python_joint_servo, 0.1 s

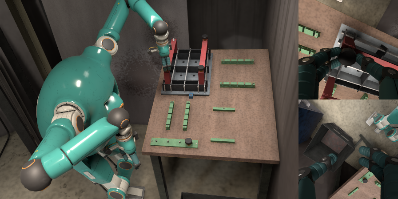R joints 28 111 14 132 -61 92 99, 310 -322 259, 0 0 -100, -68 73 0, 39, tips 0 -29 146, 12 27 147, -12 27 147. L joints 71 108 -48 137 -76 80 161, 328 334 170, 1 0 -100, -34 94 0, 23, tips 0 21 144, 12 -20 146, -12 -20 146. Torso joints 435. Base. Camera 652 -992 1267, -23 68 -69, 97 18 -14
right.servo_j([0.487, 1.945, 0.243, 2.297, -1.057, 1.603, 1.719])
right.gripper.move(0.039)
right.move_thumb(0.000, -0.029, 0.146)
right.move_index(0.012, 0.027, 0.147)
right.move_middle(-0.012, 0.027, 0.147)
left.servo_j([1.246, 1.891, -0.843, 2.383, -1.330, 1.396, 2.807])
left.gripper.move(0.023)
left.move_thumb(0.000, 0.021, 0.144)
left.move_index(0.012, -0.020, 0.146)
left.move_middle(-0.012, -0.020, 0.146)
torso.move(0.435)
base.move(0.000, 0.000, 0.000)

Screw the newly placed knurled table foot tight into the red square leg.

right.move_index(0.012, 0.028, 0.147)
right.move_middle(-0.012, 0.028, 0.147)
left.servo_j([1.230, 1.891, -0.824, 2.378, -1.325, 1.396, 2.322])
left.gripper.move(0.008)
left.move_thumb(0.000, -0.011, 0.128)
left.move_index(0.012, 0.006, 0.135)
left.move_middle(-0.012, 0.004, 0.135)
